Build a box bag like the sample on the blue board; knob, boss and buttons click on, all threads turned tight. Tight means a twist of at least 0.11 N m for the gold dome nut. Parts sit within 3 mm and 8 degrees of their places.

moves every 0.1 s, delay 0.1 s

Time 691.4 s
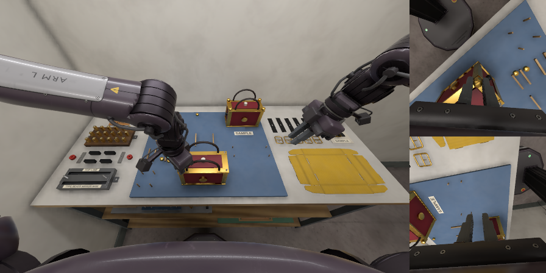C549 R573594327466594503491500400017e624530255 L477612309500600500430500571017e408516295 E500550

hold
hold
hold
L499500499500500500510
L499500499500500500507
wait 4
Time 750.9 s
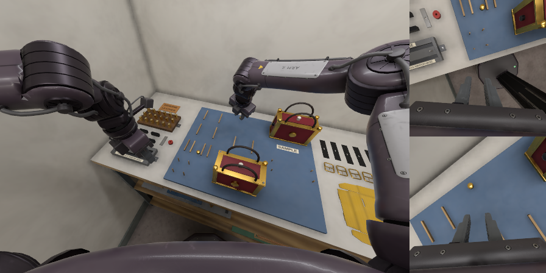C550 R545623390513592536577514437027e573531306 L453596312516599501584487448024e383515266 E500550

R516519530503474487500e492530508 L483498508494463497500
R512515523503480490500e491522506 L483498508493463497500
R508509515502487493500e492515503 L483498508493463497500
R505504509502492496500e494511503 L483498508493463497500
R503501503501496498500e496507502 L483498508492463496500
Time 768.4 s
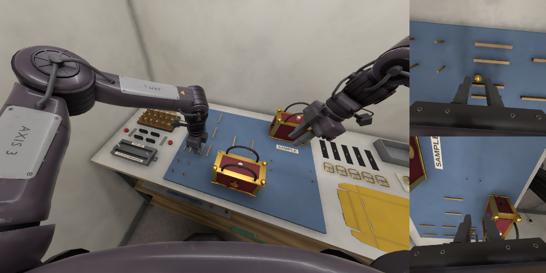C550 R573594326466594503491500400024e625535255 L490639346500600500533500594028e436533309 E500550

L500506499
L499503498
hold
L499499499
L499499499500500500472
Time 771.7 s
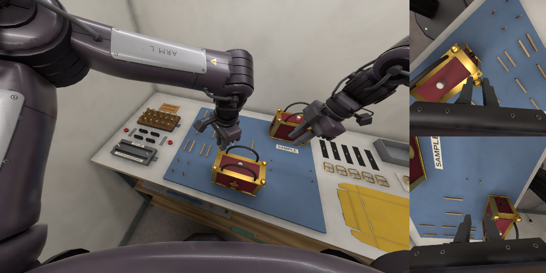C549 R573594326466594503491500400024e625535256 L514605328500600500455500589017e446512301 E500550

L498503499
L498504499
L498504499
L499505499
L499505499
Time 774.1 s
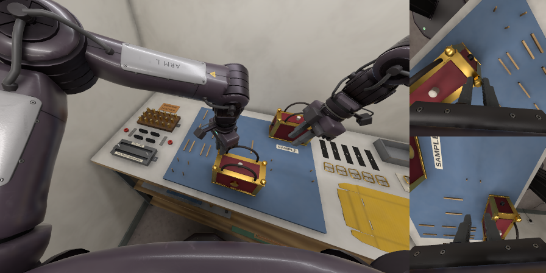C550 R573594326466594503491500400024e625535256 L513612328500600500455500589017e447516303 E500550

hold
hold
hold
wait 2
L499494499
L499487499
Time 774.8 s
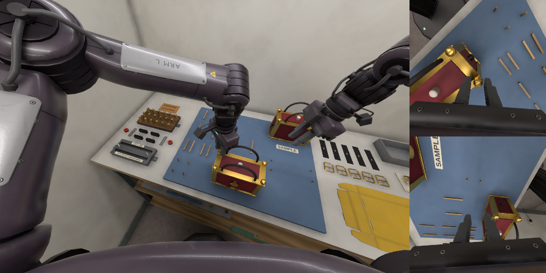C549 R573594326466594503491500400024e625535256 L513612328500600500455500589024e447516303 E500550

L499477502
L499469506
L499463514
L499462520e513480486
L499471518e516481485
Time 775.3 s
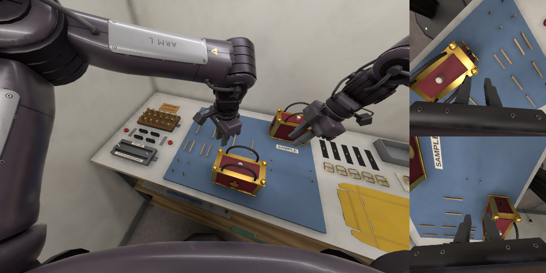C549 R573594326466594503491500400024e625535256 L514598332500600500455500589024e447510300 E500550

L499481512e513489491
L498490506
hold
L498500499
hold
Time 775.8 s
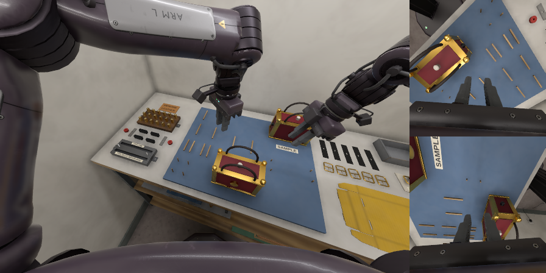C549 R573594326466594503491500400024e625535256 L514589338500600500455500589024e451504295 E500550

B500500499
B500500490
B500500475
B500500458
B501499446
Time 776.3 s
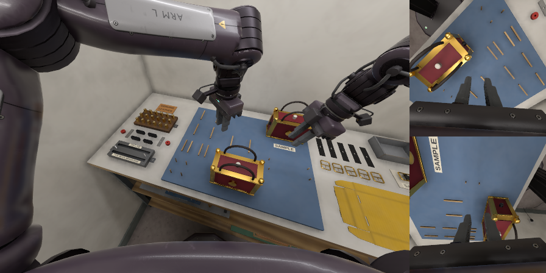C550 R573594326466594503491500400024e626535253 L514589338500600500455500589024e453504296 E500550

B501499439
B500499438
B500500443
B500500454
B500500468
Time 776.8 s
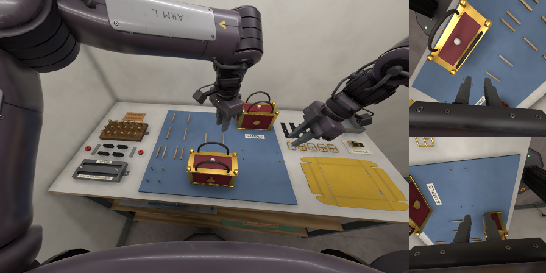C549 R573594326466594503491500400024e625535254 L513589338500600500455500589024e451504296 E500550

B500500485
hold
hold
hold
hold
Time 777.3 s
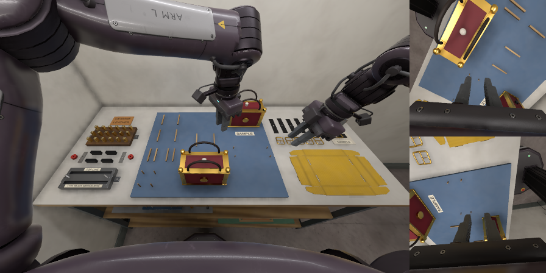C550 R573594326466594503491500400024e625535256 L513589338500600500455500589024e451504295 E500550

hold
hold
hold
hold
L493499497500499500503
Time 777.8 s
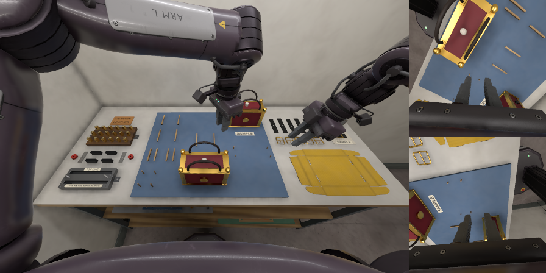C549 R573594326466594503491500400024e625535256 L514589338500600500455500589024e451504295 E500550

L486500494500497500500
L473500491500494500500
L461500487500491500500
L450499484500488499500
L444501482500486500500e448499491
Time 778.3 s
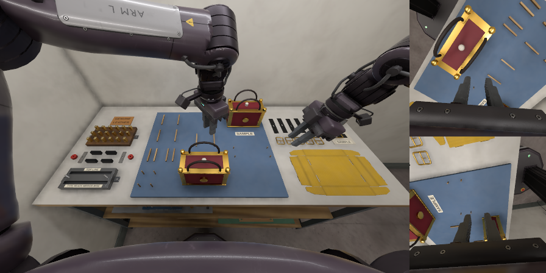C550 R573594326466594503491500400024e625535256 L500589334500600501445500584027e438504295 E500550

L448506483500488500500e455502489
L458513486499490500500e464508493
L475524491499493500500e479513501
L489532496e493515508
L496528498
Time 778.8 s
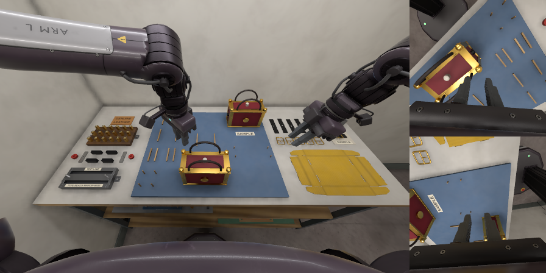C549 R574594326466594503491500400024e625535256 L479599328500600500430500572027e415509293 E500550

L499518499
L499508499
L498502498
hold
L499499499
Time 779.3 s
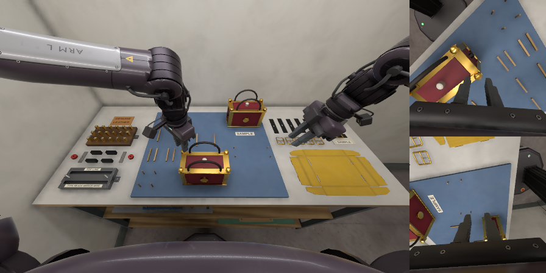C549 R573594326466594503491500400024e625535256 L478604327500600500431500572027e414511294 E500550

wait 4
L499499499
hold
hold
L499503499
L499507499
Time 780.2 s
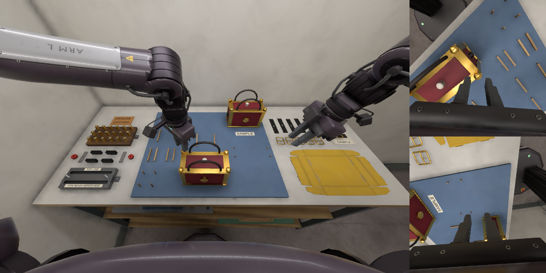C549 R573594326466594503491500400024e625535256 L478604327500600500431500572027e415511295 E500550

L499512499
L499515499500499500500
L499513499
L499509499
hold
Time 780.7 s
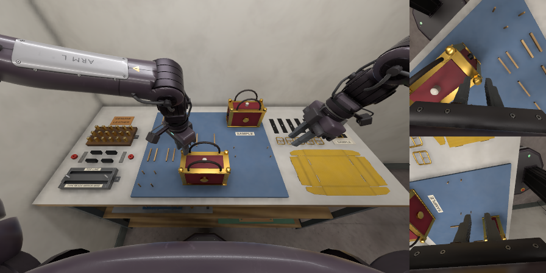C550 R573594326466594503491500400024e625535256 L478611328500600500430500571027e415515297 E500550

hold
hold
hold
R498499498501497500500
R495500498503493499500
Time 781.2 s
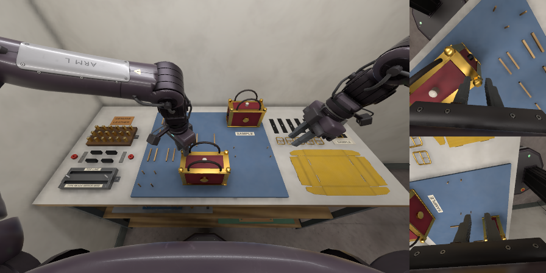C549 R573594326466594503491500400024e625535256 L478612327500600500430500571027e415515297 E500550

R492501497505487498500
R489501495507480497500
R485501494509473497500 L499500499
R482502493510467496500
R481502493511465496500e494490509
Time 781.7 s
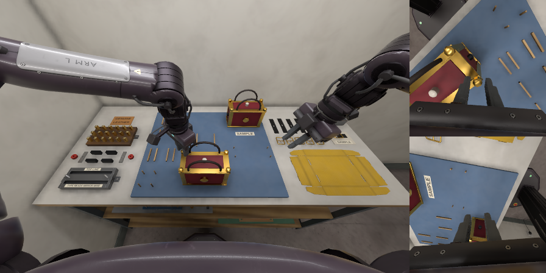C549 R567596324470595502536514408024e624533258 L478612328500600500430500571027e415515297 E500550

R481502493511464496500
R481502493511463496500
R482503493510463496500
R482503493509464496500
R481503493509463496500e491488512
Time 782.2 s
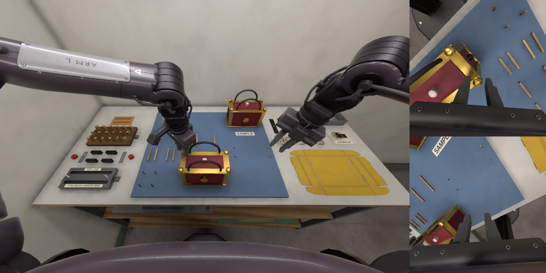C549 R558597321475597502584523451024e622530261 L478612328500600500430500571027e415515297 E500550

R481502493508463496500
R481502493508463496500
R481502492508463496500
R481502493507463496500
R481503493506462497500e486486514
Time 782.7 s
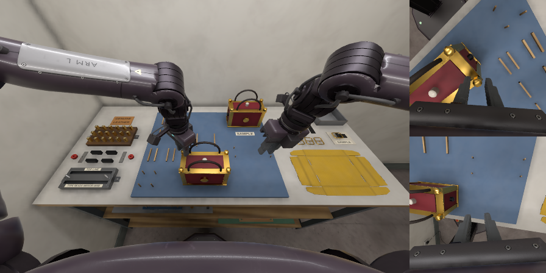C549 R547599317483598502594516529024e616523269 L479612328500600500430500571027e415515297 E500550

R481503493506462497500
R481502492506463496500
R481502492505463496500
R482502493504462497500
R482503493504462497500e480487513
